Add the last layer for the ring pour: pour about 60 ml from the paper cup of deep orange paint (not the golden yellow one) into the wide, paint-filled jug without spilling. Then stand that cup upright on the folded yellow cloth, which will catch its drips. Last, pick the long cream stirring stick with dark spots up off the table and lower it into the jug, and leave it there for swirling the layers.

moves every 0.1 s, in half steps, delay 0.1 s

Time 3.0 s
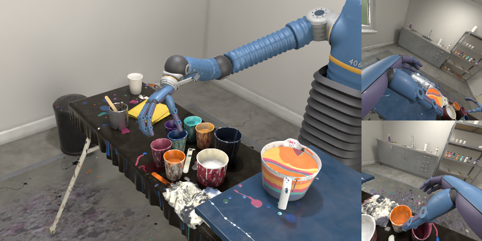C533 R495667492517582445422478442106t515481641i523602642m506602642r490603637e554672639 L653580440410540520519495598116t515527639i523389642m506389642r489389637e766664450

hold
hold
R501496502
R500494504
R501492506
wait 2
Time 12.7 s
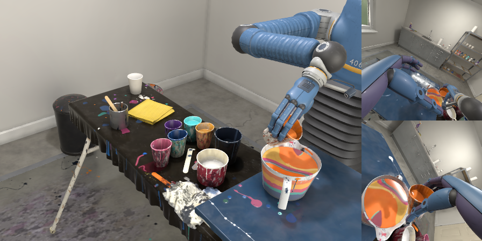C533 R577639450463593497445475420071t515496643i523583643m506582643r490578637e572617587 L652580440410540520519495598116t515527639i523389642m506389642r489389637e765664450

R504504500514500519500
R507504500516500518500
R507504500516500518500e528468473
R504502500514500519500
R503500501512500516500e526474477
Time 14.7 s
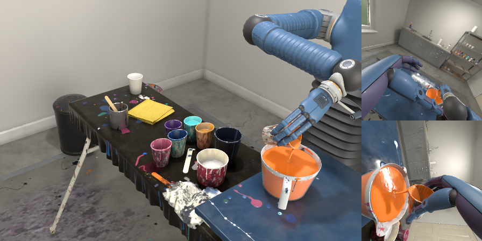C533 R577641450441580514451479415071t515496643i523583643m506582643r490578637e579608581 L653580440410540520519495598116t515527639i523389642m506389642r489389637e765664450

hold
hold
hold
hold
hold
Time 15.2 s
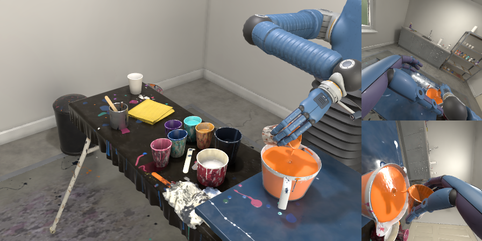C533 R577641450441580514451479415071t516496643i523583643m506582643r490578637e579608581 L653580440410540520519495598116t515527639i523389642m506389642r489389637e765664450

hold
hold
hold
hold
hold
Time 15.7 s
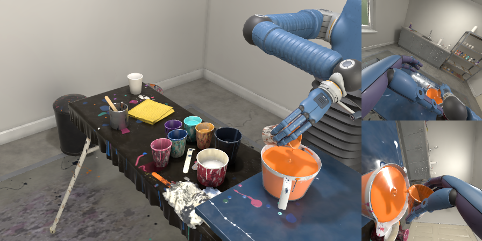C533 R577641450441580514451479415071t516496643i523583643m506582643r490578637e579608581 L653580440410540520519495598116t515527639i523389642m506389642r489389637e765664450

hold
hold
hold
hold
hold
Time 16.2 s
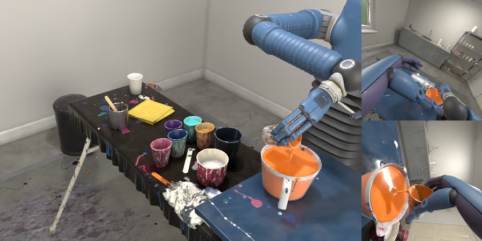C533 R577641450441580514451479415071t516496643i523583643m506582643r490578637e579608581 L653580440410540520519495598116t515527639i523389642m506389642r489389637e765664450

hold
hold
Rt499504501
hold
hold
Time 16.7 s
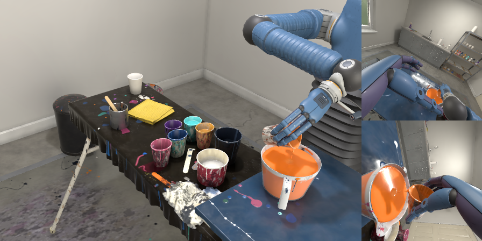C533 R577641450441580514451479415071t515497643i523583643m506582643r490578637e579608581 L653580440410540520519495598116t515527639i523389642m506389642r489389637e765664450

hold
hold
hold
R500496504
hold
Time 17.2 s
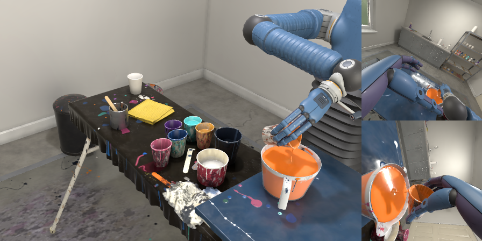C533 R577641450441580514451479415071t515497643i523583643m506582643r490578637e579608581 L653580440410540520519495598116t515527639i523389642m506389642r489389637e765664450

hold
hold
hold
hold
hold
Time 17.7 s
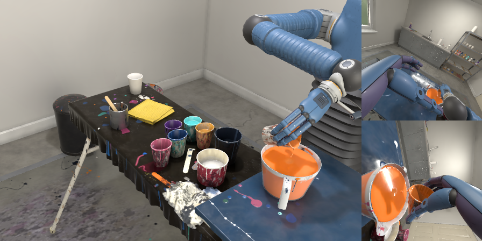C533 R577641450441580514451479415071t515497643i523583643m506582643r490578637e579608581 L652580440410540520519495598116t515527639i523389642m506389642r489389637e765664450

hold
R499496503
hold
hold
hold
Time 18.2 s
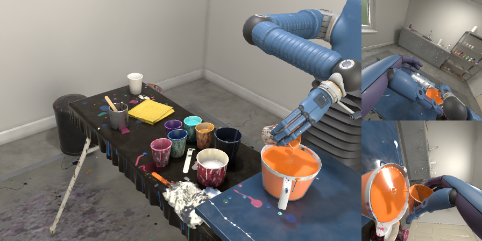C533 R577641450441580514451479415071t515497643i523583643m506582643r490578637e579608581 L652580440410540520519495598116t515527639i523389642m506389642r489389637e765664450

hold
hold
hold
hold
R502496503499500498500
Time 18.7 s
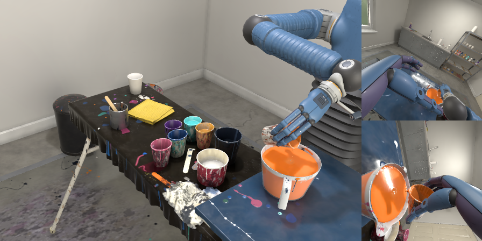C533 R577641450441580514451479415071t515497643i523583643m506582643r490578637e579608581 L652580440410540520519495598116t515527639i523389642m506389642r489389637e765664450

R500492504494500494500
R497488507489500486500
R494486509482500478500
R494484509478500471500
R494482509475500471500
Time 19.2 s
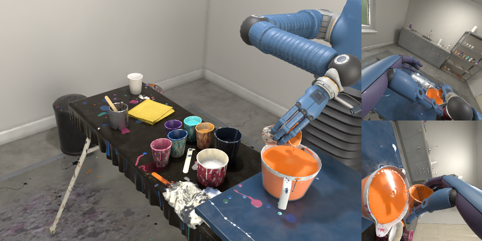C533 R577640450449586508449477417071t515497643i523583643m506582643r490578637e576609584 L653580440410540520520495598116t515527639i523389642m506389642r489389637e765664450

R495482508475500471500
R495486508474500469500e475546525
R494486506476500468500
R496488505476500468500
R499488506474500469500
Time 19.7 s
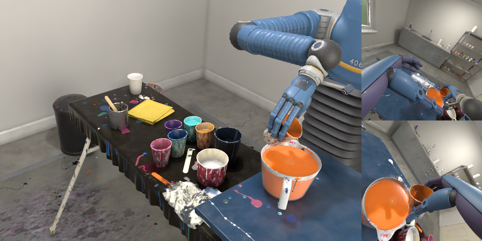C533 R577638450477596486442475423071t515497643i523583643m506582643r490578637e567620594 L652580440410540520519495598116t515527639i523389642m506389642r489389637e766664450

R500490504474500469500
R503490501474500469500
R508490498474500469500
R511492495475500471500t501504501
R512490493475500471500
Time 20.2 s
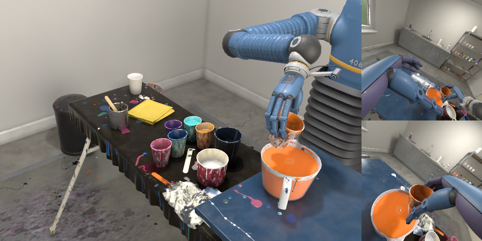C533 R580636449504593464434475429071t515497643i523583643m506582643r490578637e563631600 L652580440410540520519495598116t515527639i523389642m506389642r489389637e766664450

R514492492477500470500e502558503
R512494493480500475500e504554500
R510496496484500482500
R506494499491500489500
R504492502
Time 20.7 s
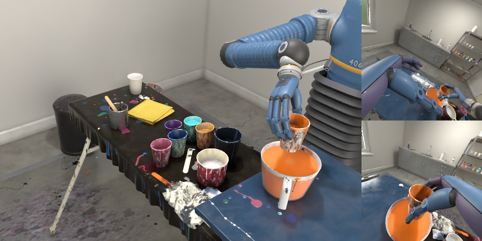C533 R583635445523583448429478433071t515497643i523583643m506582643r490578637e562642602 L652580440410540520519495598116t515527639i523389642m506389642r489389637e765664450

hold
hold
hold
hold
hold
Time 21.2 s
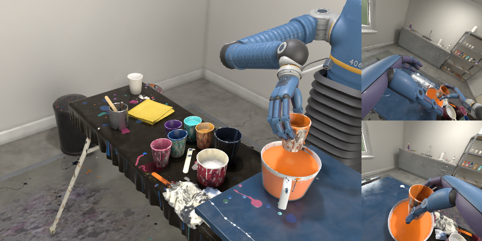C533 R584634445524582448429478433071t515497643i523583643m506582643r490578637e562642602 L652580440410540520519495598116t515527639i523389642m506389642r489389637e765664450

hold
hold
hold
hold
hold
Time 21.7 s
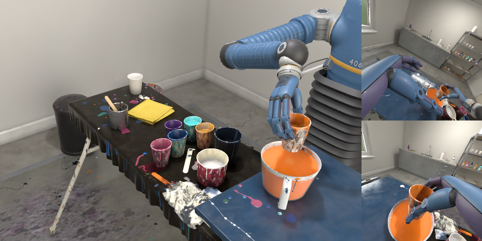C533 R584634445524582448429478433071t515497643i523583643m506582643r490578637e562642602 L652580440410540520519495598116t515527639i523389642m506389642r489389637e765664450

hold
R497496507504500507500
R494498509511500514500
R488496512516500523500
R488498515521500527500
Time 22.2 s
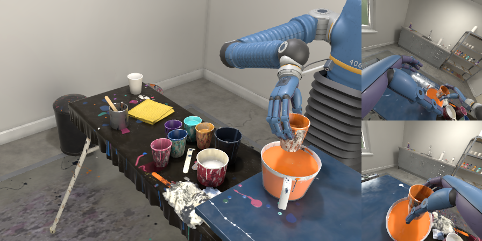C533 R582635446518586452430477432071t515497643i523583643m506582643r490578637e562637601 L652580440410540520519495598116t515527639i523389642m506389642r489389637e765664450

R488498515523500530500
R488500512526500531500
R492500510526500531500
R495500508526500531500
R499500506523500530500e524466466
